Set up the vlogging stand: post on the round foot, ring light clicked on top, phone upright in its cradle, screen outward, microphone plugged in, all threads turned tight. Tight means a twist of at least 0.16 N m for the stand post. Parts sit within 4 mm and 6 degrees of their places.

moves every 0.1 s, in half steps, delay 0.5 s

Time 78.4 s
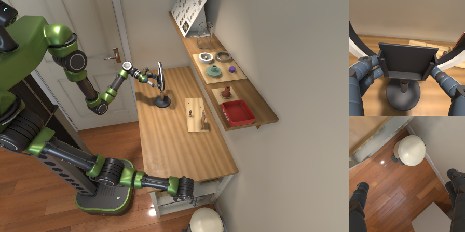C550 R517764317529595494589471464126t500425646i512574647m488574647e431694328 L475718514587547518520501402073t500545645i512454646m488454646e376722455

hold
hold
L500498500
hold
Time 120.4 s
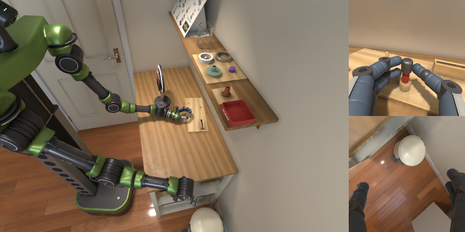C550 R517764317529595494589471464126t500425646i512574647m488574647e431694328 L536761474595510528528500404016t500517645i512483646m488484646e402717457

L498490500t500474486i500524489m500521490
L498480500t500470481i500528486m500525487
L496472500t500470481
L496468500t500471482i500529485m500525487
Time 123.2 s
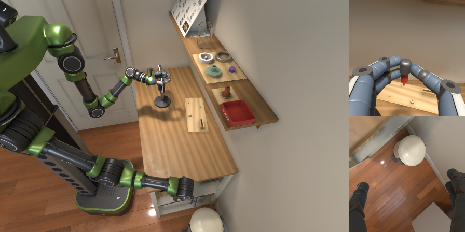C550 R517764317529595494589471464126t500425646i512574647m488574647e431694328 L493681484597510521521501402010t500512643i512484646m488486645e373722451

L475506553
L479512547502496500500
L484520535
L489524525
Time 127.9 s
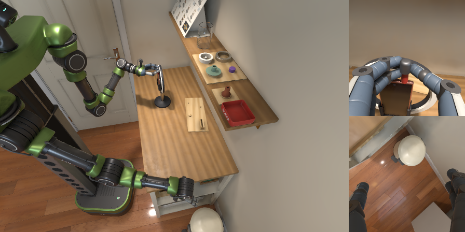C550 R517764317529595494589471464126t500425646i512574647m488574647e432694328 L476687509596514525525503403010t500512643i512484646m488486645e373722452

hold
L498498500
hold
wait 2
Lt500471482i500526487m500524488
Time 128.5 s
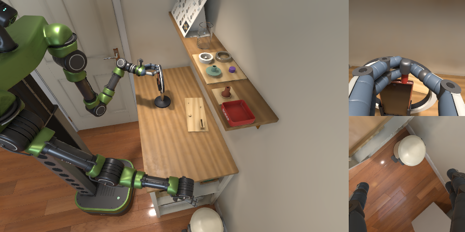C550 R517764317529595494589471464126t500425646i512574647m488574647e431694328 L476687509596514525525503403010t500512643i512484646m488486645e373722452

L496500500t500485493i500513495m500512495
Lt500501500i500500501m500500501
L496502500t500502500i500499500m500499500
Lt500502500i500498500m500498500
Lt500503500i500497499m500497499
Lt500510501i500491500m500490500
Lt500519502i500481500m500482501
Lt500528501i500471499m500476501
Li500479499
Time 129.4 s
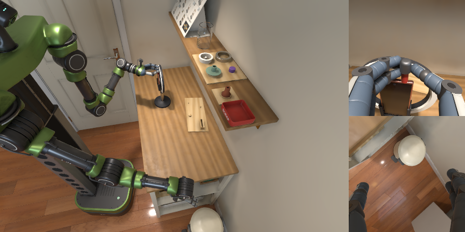C550 R517764317529595494589471464126t500425646i512574647m488574647e431694328 L476687509596514525525503403015t500515643i512482647m488485646e373722452

Lt500511500i500492500
hold
Li500502501
Lt500499500
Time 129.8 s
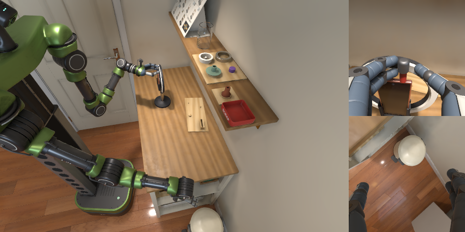C550 R517764317529595494589471464126t500425646i512574647m488574647e431694328 L476687509596515525525503403041t500529645i512469647m488472646e373722452

L496498500i500501500
L484498495
L469498490
L449498487
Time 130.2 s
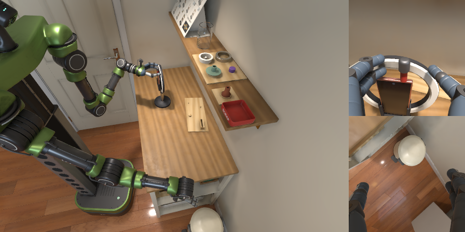C550 R517764317529595494589471464126t500425646i512574647m488574647e431694328 L476687509596514525525503403071t500545645i512456647m488458647e373722452

L433498482
L423498479
L421498479
L429498482
L443500485
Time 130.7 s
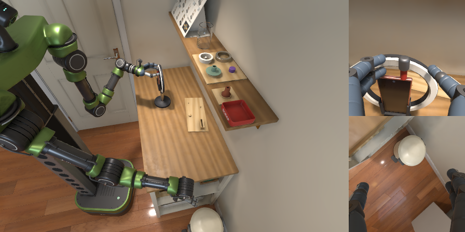C550 R517764317529595494589471464126t500425646i512574647m488574647e431694328 L473687508596514525525503403070t500544645i512457647m488457647e371722449

L461500490
hold
hold
hold
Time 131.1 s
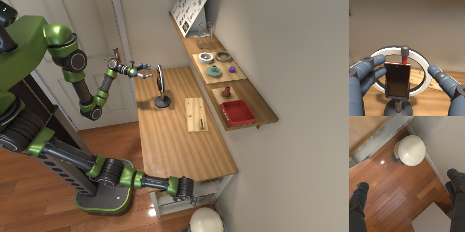C550 R517764317529595494589471464126t500425646i512574647m488574647e431694328 L459687504596514525525503403070t500544645i512457647m488457647e367721440

hold
hold
hold
hold
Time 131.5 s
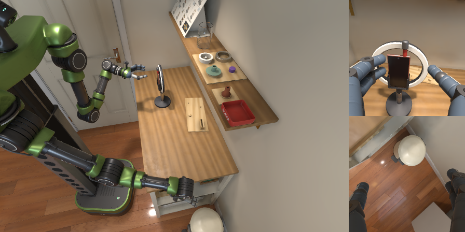C550 R517764317529595494589471464126t500425646i512574647m488574647e432694328 L453687502596514525525503403070t500544645i512457647m488457647e366721436

hold
hold
hold
hold
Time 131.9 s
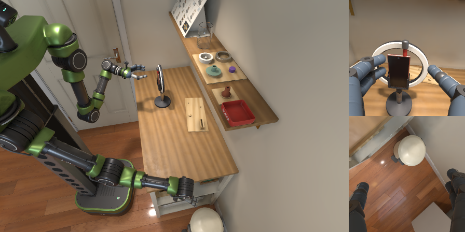C550 R517764317529595494589471464126t500425646i512574647m488574647e432694328 L453687503596514525525503403070t500544645i512457647m488457647e366721436

hold
hold
hold
hold
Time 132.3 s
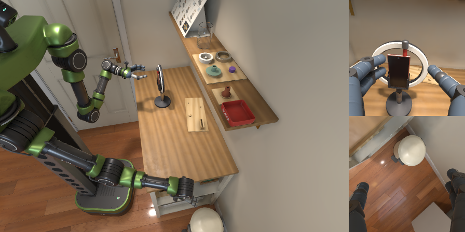C550 R517764317529595494589471464126t500425646i512574647m488574647e431694328 L453687502596514525525503403070t500544645i512457647m488457647e366721437

done
